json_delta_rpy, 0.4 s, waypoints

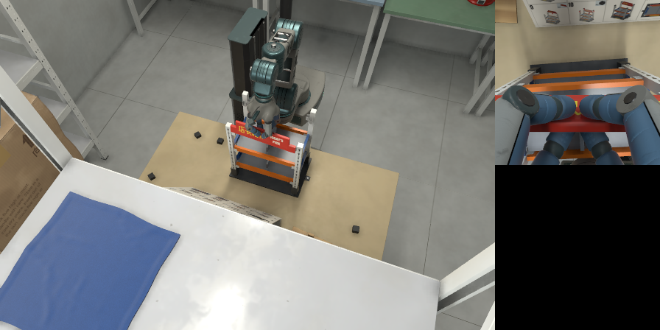R 89 -420 392, 2 -12 -99, -71 70 -10, 13, tips 0 -16 156, 16 0 156, 0 17 157, -17 0 157. Base. Camera 430 -1168 1481, -26 47 -85, 91 42 -4

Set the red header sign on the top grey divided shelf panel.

{"arm": {"position": {"x": 0.3, "y": 13.4, "z": -1.9}, "rotation": {"roll": -0.1, "pitch": 0.0, "yaw": 3.8}, "grip": 0.00, "thumb": {"thumb_x": 0.0, "thumb_y": 15.5, "thumb_z": -8.4}, "index": {"index_x": -20.0, "index_y": 2.0, "index_z": -11.0}, "middle": {"middle_x": 2.0, "middle_y": -25.9, "middle_z": -16.9}, "ring": {"ring_x": 29.0, "ring_y": 1.0, "ring_z": -20.0}}}
